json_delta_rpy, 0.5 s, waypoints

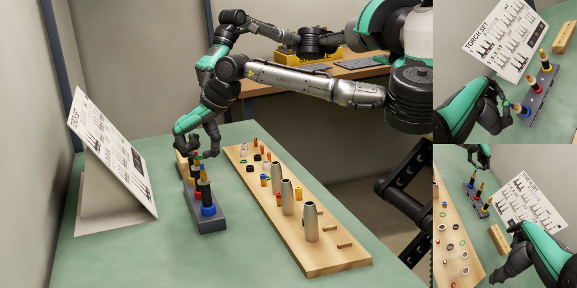R 530 -288 183, 0 0 -100, 86 51 0, 71, tips 15 -12 123, 15 105 124, 6 43 74, -9 40 66, -21 39 60. L 653 94 141, 0 0 -100, -87 50 0, 7, tips 18 -31 106, 18 -62 108, 6 -44 64, -10 -42 57, -22 -41 52. Base. Camera 774 1106 519, -15 -93 -32, -97 20 -12

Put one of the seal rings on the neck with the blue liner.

{"right": {"position": {"x": 0.0, "y": -0.1, "z": -0.1}, "thumb": {"thumb_x": 0.0, "thumb_y": -0.4, "thumb_z": 0.8}, "index": {"index_x": -0.1, "index_y": 0.2, "index_z": 0.3}, "middle": {"middle_x": -0.3, "middle_y": 0.4, "middle_z": 0.6}, "ring": {"ring_x": 0.0, "ring_y": -0.1, "ring_z": -0.1}, "little": {"little_x": -0.7, "little_y": -0.2, "little_z": -0.8}}, "left": {"position": {"x": -0.1, "y": 0.2, "z": -0.5}, "rotation": {"roll": 0.0, "pitch": -0.1, "yaw": 0.0}, "grip": 0.00, "thumb": {"thumb_x": -1.0, "thumb_y": -2.0, "thumb_z": -2.0}, "index": {"index_x": 1.0, "index_y": 5.0, "index_z": -2.0}, "middle": {"middle_x": 0.0, "middle_y": -0.2, "middle_z": 0.7}, "ring": {"ring_x": -0.2, "ring_y": -0.3, "ring_z": -0.2}, "little": {"little_x": 0.4, "little_y": 0.0, "little_z": -0.1}}, "base": {"forward": 0.0, "left": 0.1, "turn_left": 0.0}}
